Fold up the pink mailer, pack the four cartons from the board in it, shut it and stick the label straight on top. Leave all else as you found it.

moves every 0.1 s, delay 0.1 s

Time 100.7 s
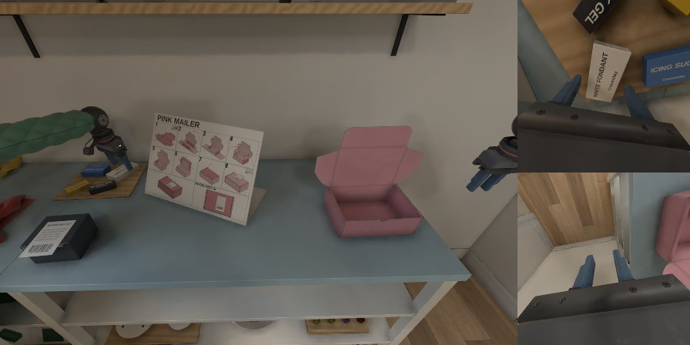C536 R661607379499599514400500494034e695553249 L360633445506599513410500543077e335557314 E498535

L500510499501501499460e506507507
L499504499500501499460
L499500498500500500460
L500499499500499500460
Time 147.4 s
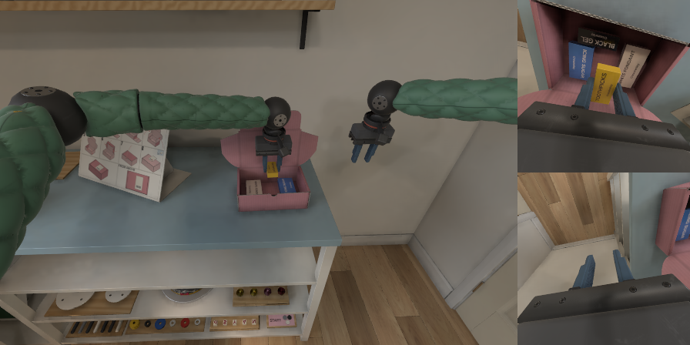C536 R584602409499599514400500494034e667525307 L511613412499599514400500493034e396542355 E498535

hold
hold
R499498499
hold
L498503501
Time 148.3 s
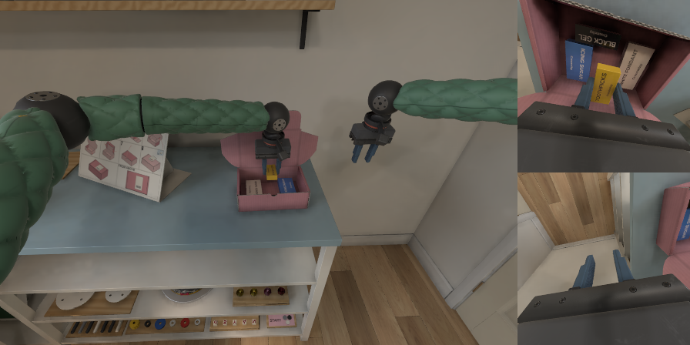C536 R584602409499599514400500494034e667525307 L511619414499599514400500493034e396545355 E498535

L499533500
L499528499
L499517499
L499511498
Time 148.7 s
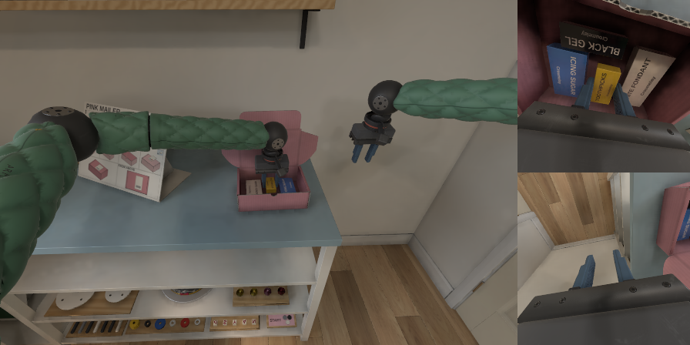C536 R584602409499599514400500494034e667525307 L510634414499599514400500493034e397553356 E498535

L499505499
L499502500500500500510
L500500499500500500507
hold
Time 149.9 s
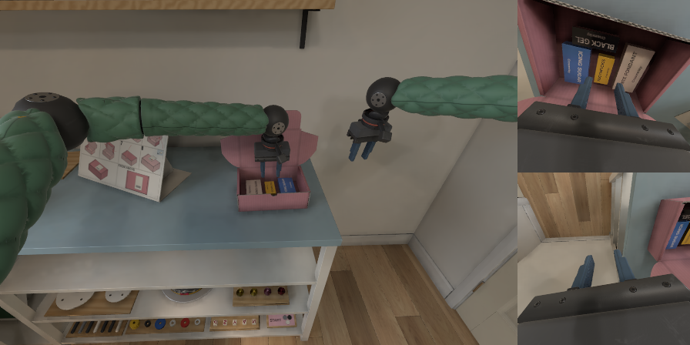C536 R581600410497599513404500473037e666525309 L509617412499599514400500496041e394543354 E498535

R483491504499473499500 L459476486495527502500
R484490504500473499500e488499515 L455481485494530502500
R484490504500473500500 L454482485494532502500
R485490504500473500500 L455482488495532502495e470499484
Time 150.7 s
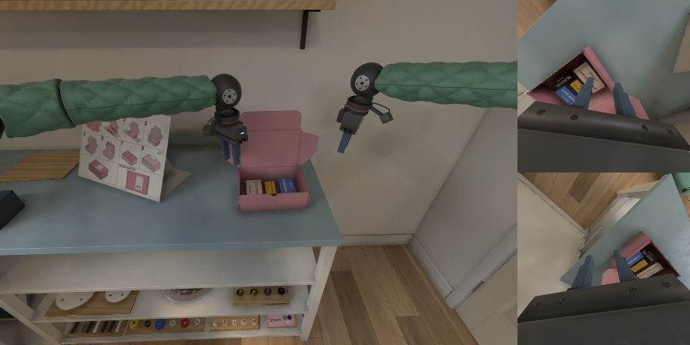C536 R568593414491599506454501411037e659524318 L477598403501600501431500572036e366538340 E498535

R486490505500474499500 L477485510501531497500e489505493
R486491507500475499500 L479483512501531497500e492505495
R485490511500477500500 L482485515502531497500e497506499
R483490522499482501500 L488486527502525496500e508507507
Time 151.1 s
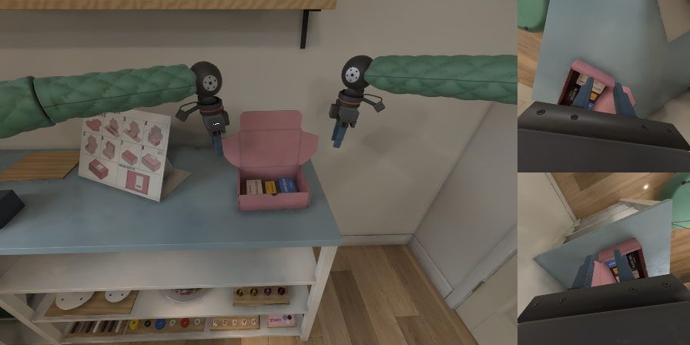C536 R563590417491600501491501400037e654523323 L467591408506600501471501596036e359538335 E498535

R482490537498492502500 L496487545500512496500e523506517
R485493537499498503500 L501490544499503497500e528505520
R493497519 L502495523500500498500e517504512
R498497502
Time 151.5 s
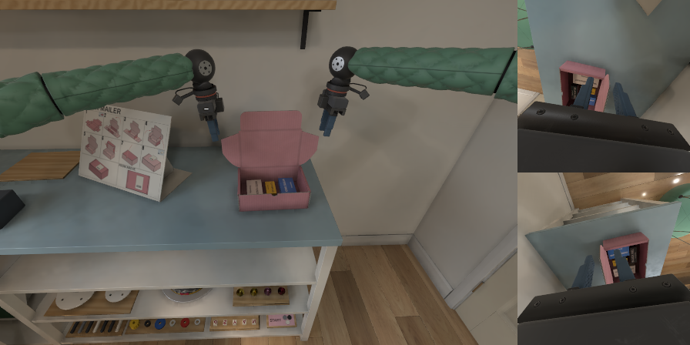C536 R556586430488599497507498400037e643523333 L465587424512599499493502600036e365539339 E498535

hold
hold
hold
R499501501
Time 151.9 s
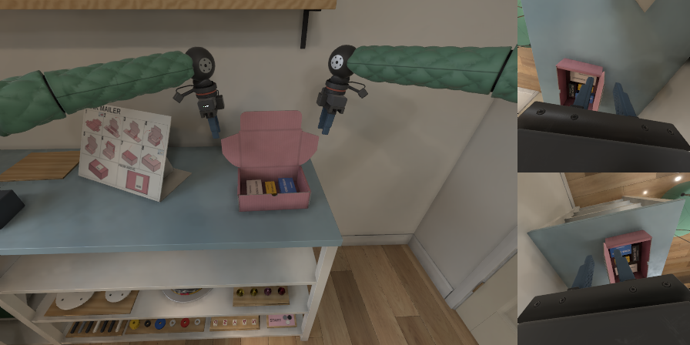C536 R556586431487599498507499400037e643523333 L465586425512599500493501600036e365539339 E498535

R499501501
hold
hold
hold
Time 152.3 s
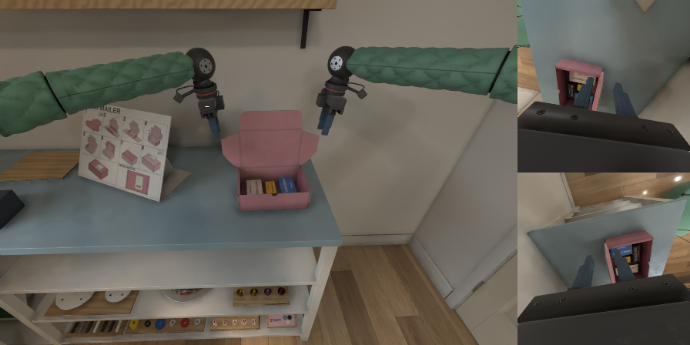C536 R555587431487599498507499400037e643523333 L465586425512599500493501600036e365539338 E498535

R489514497499500500500 L510515499499500500500
R480531496498500500500 L520531501498500500500
R480538497e482516518 L520538502
R488530499 L512530501
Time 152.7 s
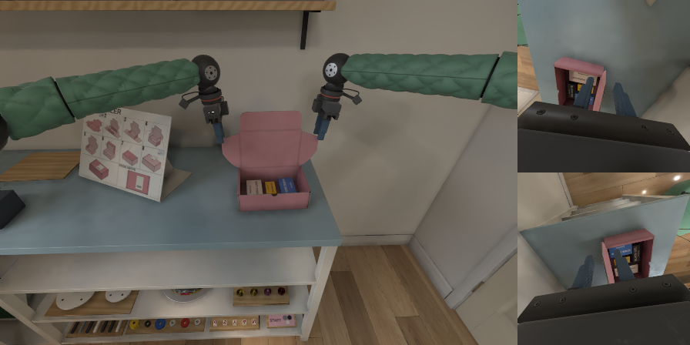C536 R551593431487599497507498400037e641526336 L469593426512599498493503600036e368543342 E498535

R493517497 L506519497
R497507496501500500463 L502508496501500500464e506506504
R499501497
hold
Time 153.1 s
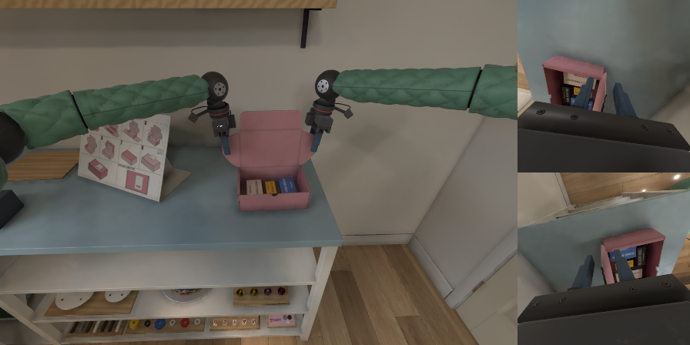C536 R548603430487599496507497400029e639529337 L473603425512599498493503600036e370547342 E498535

hold
hold
hold
R499499499500502500500 L500500499500499500500
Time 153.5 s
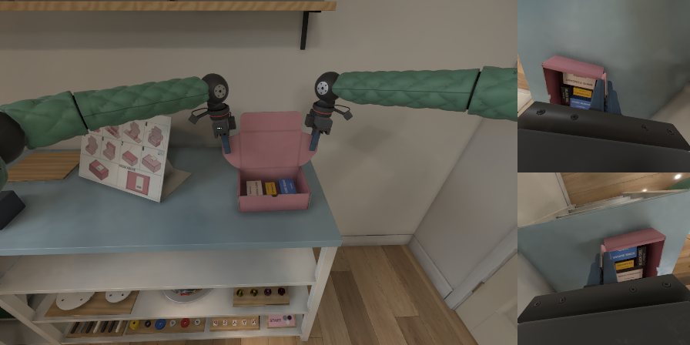C536 R548603430487599497507498400002e639529338 L473603425512599498493503600002e370547343 E498535

R499499496500508499500 L500500496500493500500
R499499493500516499500 L501500493500485500500
R498499490500523499500 L502499490500477500500
R497499488500528499500e499496499 L503499488500471500500e500499500
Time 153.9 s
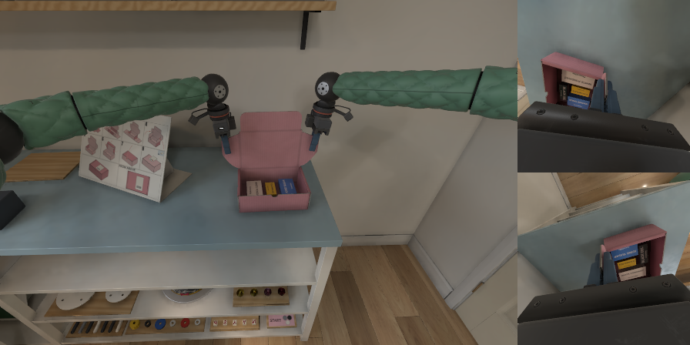C536 R548603429487599498495497400002e640529337 L473603424512599500483502598002e369547342 E498535

R496500486502531500500e500493497 L505500486502468500500e499496500
R494500484504533500500e502493496 L506500485504467500500e499497499
R493500485504533500500e499494499 L508501486504467500500e502498501
R492500487502533501500e495493502 L509501488503467500500e506498504
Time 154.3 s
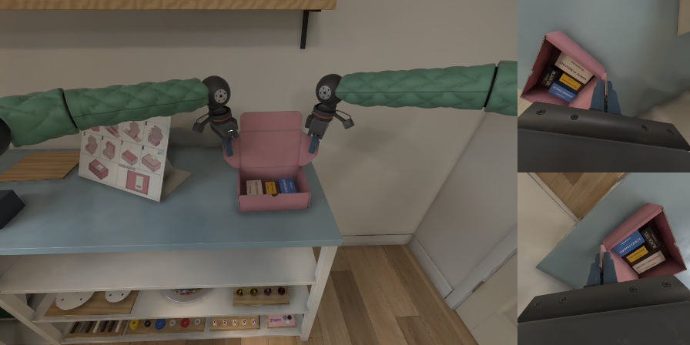C536 R547603424488599507453501412002e643524333 L475603419510599508442499581002e366543341 E498535

R490500489501533501500e492493505 L510501490502467499500e510499505
R489500489501533501500e489493506 L511501491502467499500e511499507
R488501490502532502500e489494507 L511501491503467498500e513500507
R488501490503532503500e488494507 L512502492504467498500e513500508
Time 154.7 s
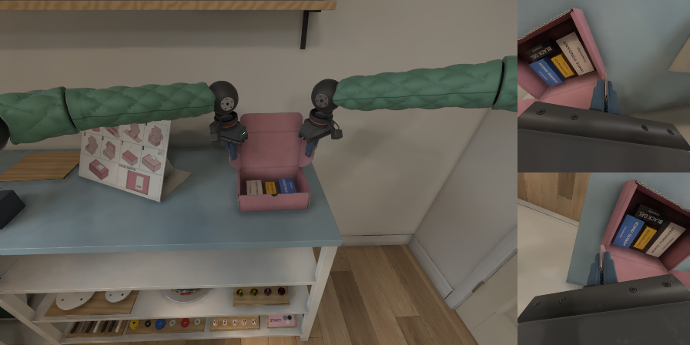C536 R543603419492598516417502444002e643520332 L479603415505599516410497544002e368541341 E498535

R488502491505530503500 L511503493506470498500
R489504491508528504500 L511504493509472497500
R491506490512522505500 L509506492513478497500
R493508489516517505500 L507508490517483497500
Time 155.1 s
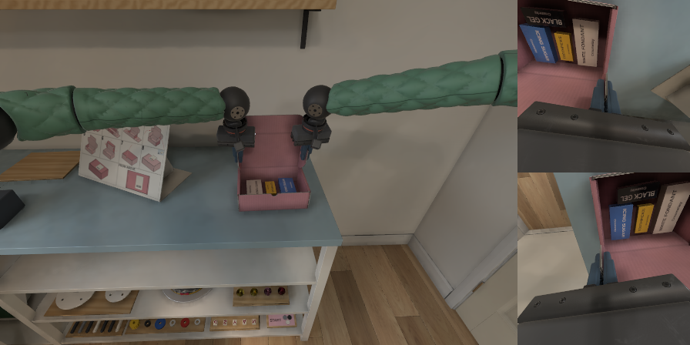C536 R539604416497596528401501487002e641516332 L484604413499596527400499500002e371539343 E498535

R496511489520510504500e505508499 L504512489521491499500e500506502
R499514488522503503500e508514499 L502514488523496501500
R500514489523500502500e509521500 L501514489523499502500
R500513491520500502500e506526503 L500513491521500502500
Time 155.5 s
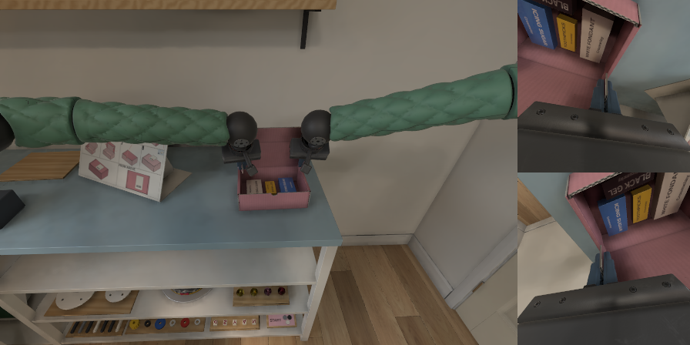C536 R537609412498583555400495503002e645518330 L486609409495584554401505484002e370541343 E498535

R499511494516500501500e505525504 L500511494517500501500
R499509495512499501513e503522504 L500508495513500501500
R498504497507499501500e500513504 L499504497507500501500
R499501497e499506503
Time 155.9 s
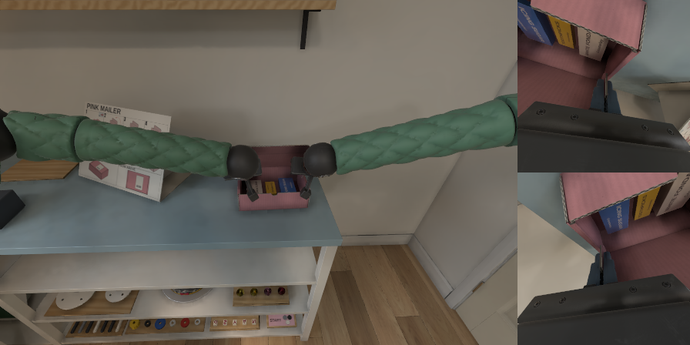C536 R537614410496567575400493501002e648527330 L486614407494567574401507485002e370545343 E498535

L499499499500500500500
R499499494
R499498470499499499500
R504498447498498497500e512500489
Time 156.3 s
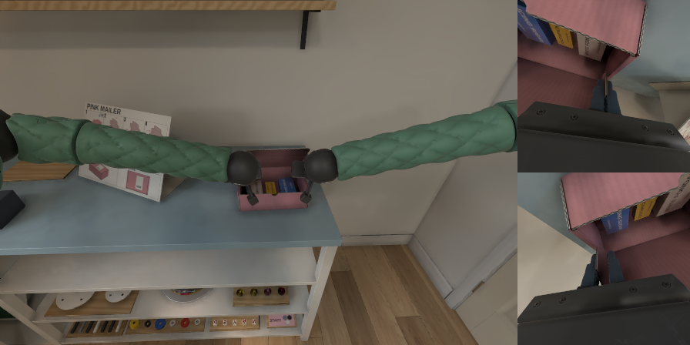C536 R537615409495565576400492501016e649528329 L486615406494565575401507486002e370546343 E498535

R527495457493494494500e524488472
R550491482486489490500e533479457
R557489499481485488500e531474455 L500499499
R550488506479483489500e518474466
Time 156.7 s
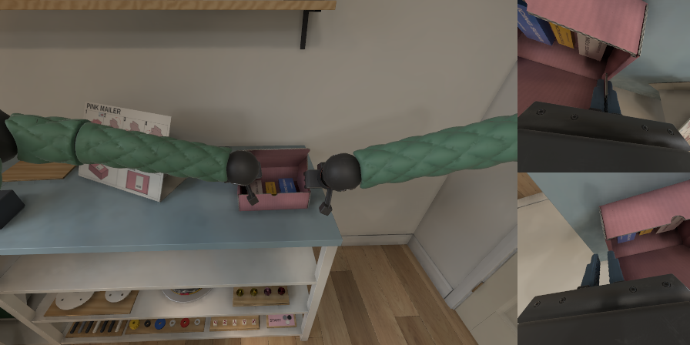C536 R545614394495571571400499495015e660523317 L486614406494565575401507486002e370546343 E498535

R529487510480480494500
R510487513482478499500
R500487517483476501500e497507508
R496486519484476501500e497526517
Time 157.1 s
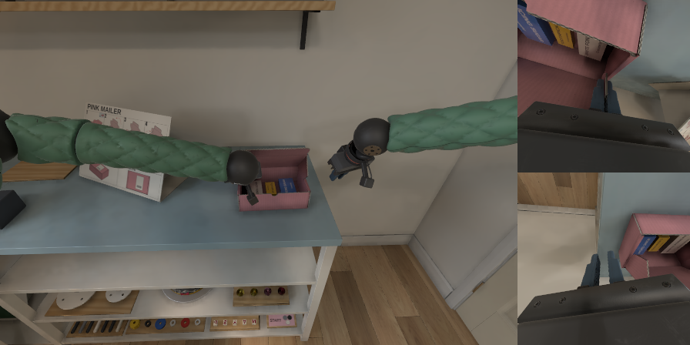C536 R562609398486590542407503463015e666515306 L486614407494566575401507486002e369546344 E498535

R495486519483475502500e490526525
R495485519482475502500e481516531
R493483519482474503500e473510537
R494484518483475503500e468507539
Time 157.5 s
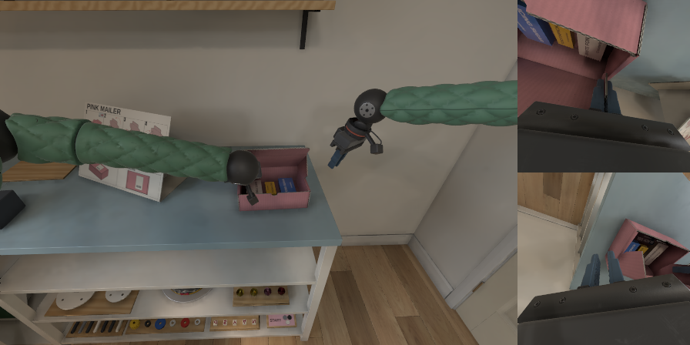C536 R560603406474596511427488433015e663523313 L486614407494565575401507486002e369546343 E498535

R494485517483475502500
R492486516482474502540
R482489516483475502540
R470494516485477502540e440508550
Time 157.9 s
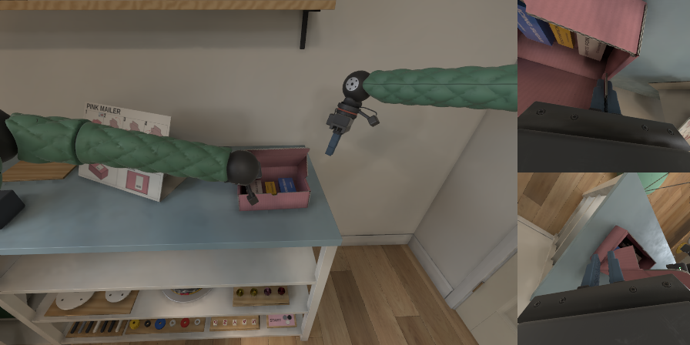C536 R559598413472594480452469418015e650525328 L486614406493565575401507486002e370545343 E498535

R456501512487481501540e435511549
R443507508489483501540e431516547
R437511505490484501528e428521544
R437511505490485502500e425523540
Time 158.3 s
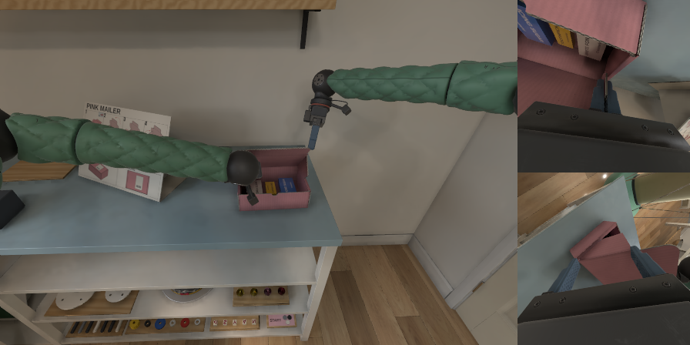C536 R545597419480586452480449416092e626528346 L486614406494565575401507486002e370545343 E498535

R438512506490486502500e422528536
R441512505491486501500e420529531
R459515501494490501500e441525520
R483518496
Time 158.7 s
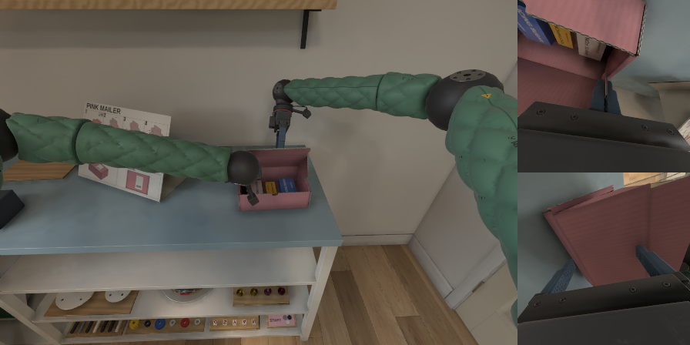C536 R515603423492575435502435424110e597536359 L486614406494565575401507486002e370545343 E498535

R501516495
R503510495 L502499499500500499514
R501504497
hold
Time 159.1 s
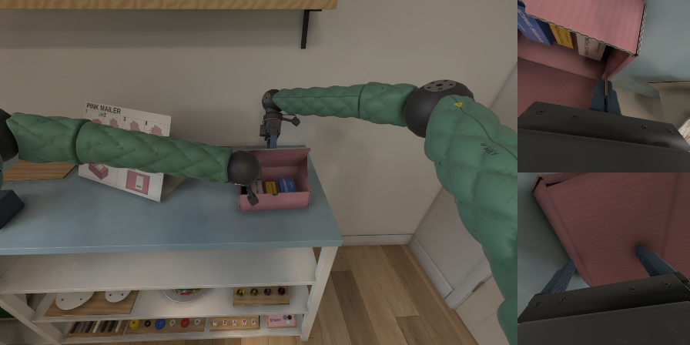C536 R511610421494574433505433426110e593541361 L486615406494565576401507486002e370545343 E498535

R500500499
L501499497500500500500
L503499475500500501500
L505498448499501501500e500504500
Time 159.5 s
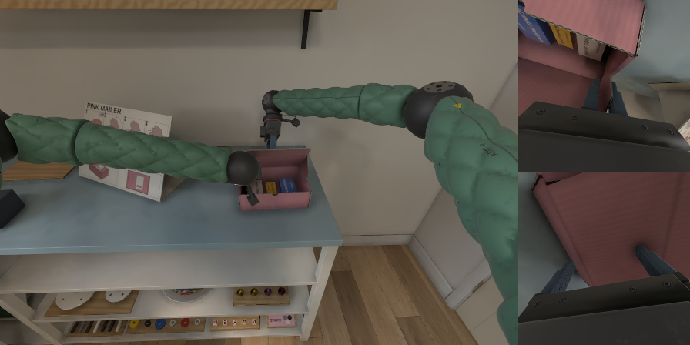C536 R511611421494574433505433426110e593541361 L487615406494565575401507486016e370546343 E498535

L485496448494501500500e479497487
L457493464486501499484e454493468
L447487474479500499500e445488460
L456481474474501499500e457485464
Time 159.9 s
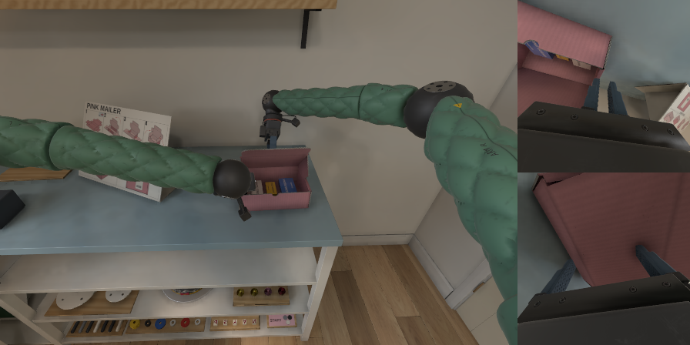C536 R511611421493574433505433426110e593541361 L479614387495572569401506487013e360544336 E498535

R501502497 L479474473471502499500e479481479
R502505494 L500470474469502499500e497482495
R503508492 L517469477468503499500e515484510
R503510491 L526470480467503498500e526489519
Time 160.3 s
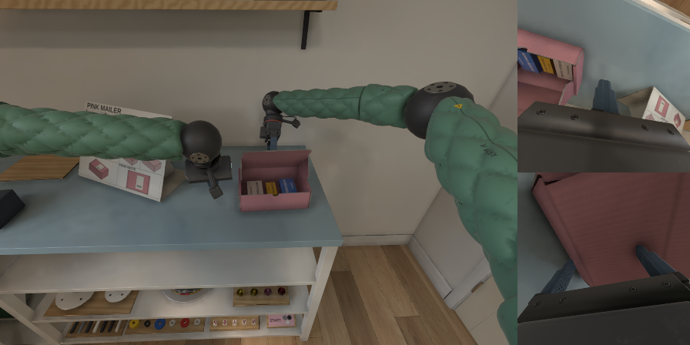C536 R511611421494574433505433426110e595542362 L469605377498593536401502488000e350536326 E498535

R502510491503500500500 L539475486467502498500
R501509492506499500500 L552481492466502498500
R501507494507499501500 L561486497467502497500
R501505495507500501500 L563488500468501497500e567518542
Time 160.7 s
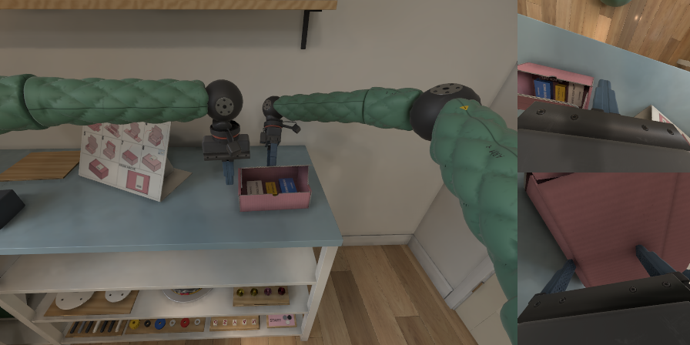C536 R511615418494576435505436424110e597542361 L484595371501599489400500491000e365533337 E498535

R501502496505501501500 L563489501468501498500
R500500497 L561487501469501497500
R500499498501500500500 L541492500479501498500
L516496499
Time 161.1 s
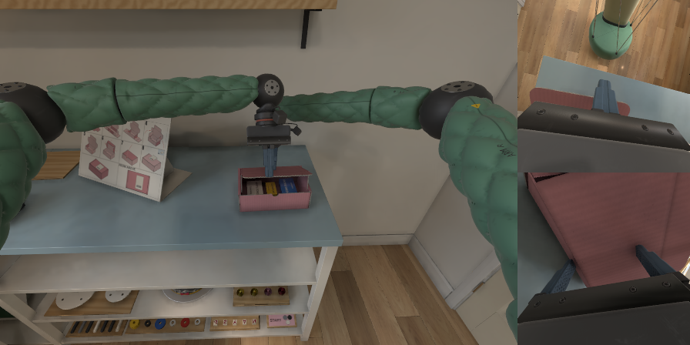C536 R511617416493580441506441420110e600541359 L510590372504583445400500493000e392541353 E498535

hold
hold
hold
hold
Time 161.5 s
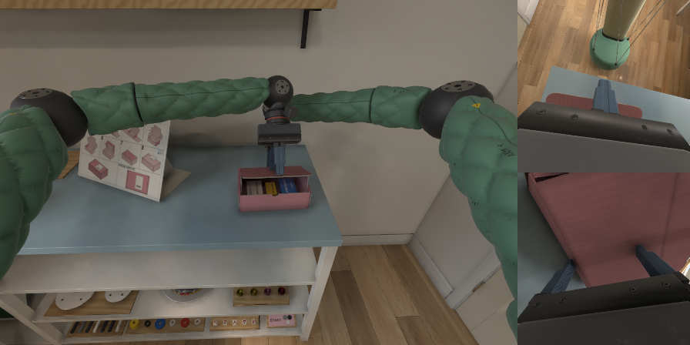C536 R511617416493580441506441419110e600540359 L514589372504579439400500494000e397543354 E498535

hold
hold
hold
L499508504498499499500
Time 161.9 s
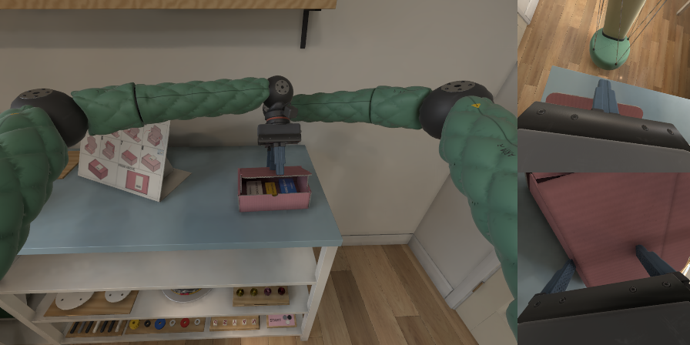C536 R511617416493580441506441419110e600540359 L514589372504579439400500494000e397543354 E498535

R500498498499499500500 L498517509496499499500e508516504
R499498499497499500500 L498518509e508517504
R499496500496500500500 L499512505e509512504
R499495499496500499500 L500514501502500500500
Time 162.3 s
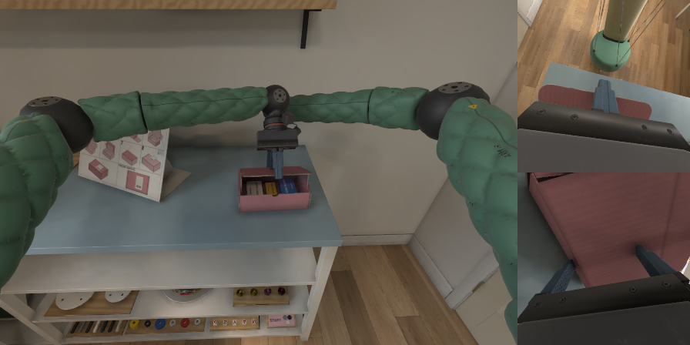C536 R511617416494579439506439421110e599541359 L514595375505577436400500493000e397547355 E498535

R499496498496500499500 L500519500505500501500
L499523501511500501500
L498526504517500501500
L498526509523500501500e495494498
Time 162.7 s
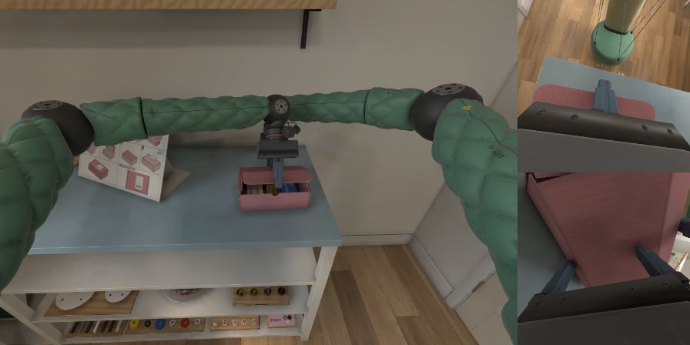C536 R511616417494577436506436423110e597542360 L514604375504583444400500493000e397549355 E498535

L498524512526500502500e496490498
L498521516526499502500e500488499
L498519520525500501500
L498514523520500501500
